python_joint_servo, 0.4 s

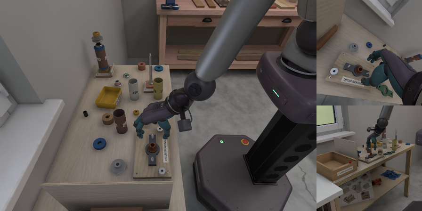R joints -24 45 -2 114 56 -20 -28, 520 146 93, 0 0 -100, 99 -13 0, 63, tips 15 8 124, 24 86 126, 6 86 126, -10 40 66, -21 39 60. Torso joints 647. Base. Camera 506 493 572, 0 -71 -70, -100 -1 2
arm.servo_j([-0.426, 0.780, -0.033, 1.991, 0.978, -0.354, -0.491])
arm.gripper.move(0.063)
arm.move_thumb(0.015, 0.008, 0.124)
arm.move_index(0.024, 0.086, 0.126)
arm.move_middle(0.006, 0.086, 0.126)
arm.move_ring(-0.010, 0.040, 0.066)
arm.move_little(-0.021, 0.039, 0.060)
torso.move(0.647)
base.move(0.000, 0.000, 0.000)

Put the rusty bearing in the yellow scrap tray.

arm.servo_j([-0.431, 0.822, -0.016, 1.962, 0.961, -0.368, -0.481])
arm.move_thumb(0.015, 0.008, 0.125)
arm.move_index(0.024, 0.087, 0.126)
